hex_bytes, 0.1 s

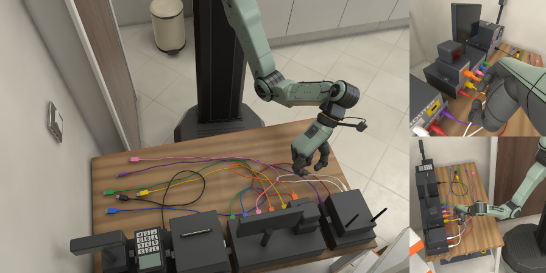R 323 979 499, 15 90 -40, -93 0 -36, 9, tips 22 37 128, 24 77 131, 8 53 89, -13 48 79. Base. Camera 1108, -1 84 55, 100 2 0

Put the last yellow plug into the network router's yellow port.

78A8FD7B88397B175FED0800800800800800800800800800800800800800800800
